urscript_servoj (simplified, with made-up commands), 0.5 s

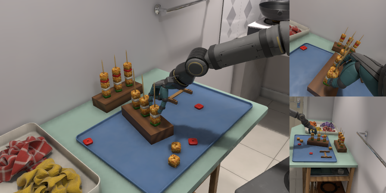R joints -14 5 17 110 -12 25 46, 467 255 112, -1 34 -94, 100 1 0, 25, tips 14 13 104, 14 65 106, 6 37 56. Torso joints 384. Base. Camera -141 634 578, 75 -42 -51, -51 -86 -5
servoj([-0.2424, 0.0809, 0.2988, 1.9234, -0.2047, 0.4302, 0.7967])
rq_move(176)
set_thumb([0.014, 0.013, 0.104])
set_index([0.014, 0.065, 0.106])
set_middle([0.006, 0.037, 0.056])
set_torso([0.384])
set_base([0.000, 0.000, 0.0000])

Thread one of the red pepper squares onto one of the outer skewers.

servoj([-0.2013, 0.0020, 0.2913, 1.7304, -0.0271, 0.6937, 0.6097])
rq_move(170)
set_thumb([0.013, 0.012, 0.104])
set_index([0.013, 0.067, 0.106])
set_middle([0.006, 0.037, 0.062])
set_base([0.000, 0.000, -0.0001])
